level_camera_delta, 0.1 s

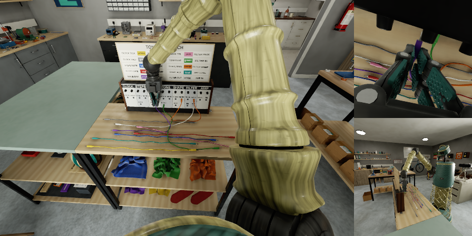R -125 499 733, -1 100 0, 100 1 -6, 8. Base. Head -37 40. Camera 622, 0 65 76, 100 0 0

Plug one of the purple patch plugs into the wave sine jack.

R500501506500500499492 B500500500
